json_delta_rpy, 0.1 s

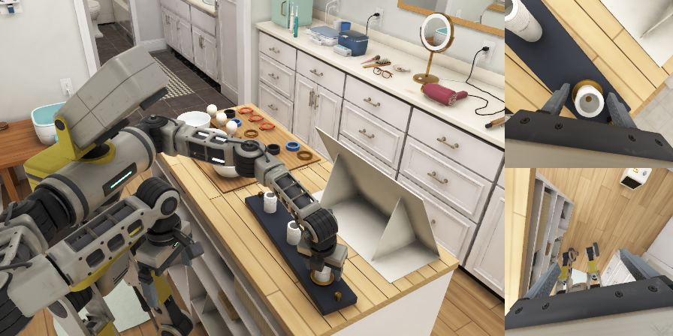R 360 -161 211, 0 0 -100, 0 -100 0, 110. L 598 148 54, 2 31 -95, 100 -6 0, 69. Base. Camera 772 -632 881, -36 75 -55, 90 44 0

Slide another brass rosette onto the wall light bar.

{"left": {"position": {"x": -2.1, "y": 1.2, "z": 17.5}}}
